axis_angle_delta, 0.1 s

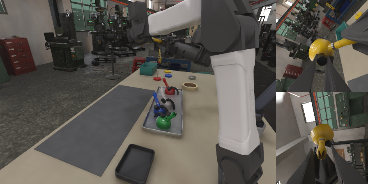R 415 -119 293, 97 -8 22, 22 2 -98, 36. L 467 -89 322, 40 -89 -19, -37 3 -93, 18. Camera 178 583 363, 41 -81 -43, -89 -46 1

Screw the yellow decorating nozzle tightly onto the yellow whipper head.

right position: 0.0 0.0 -0.2; rotation: 0.97 -0.08 0.23 4.1; gripper: 1.6
left position: 0.0 0.0 -0.1; rotation: 0.84 -0.52 0.17 0.4; gripper: 0.8
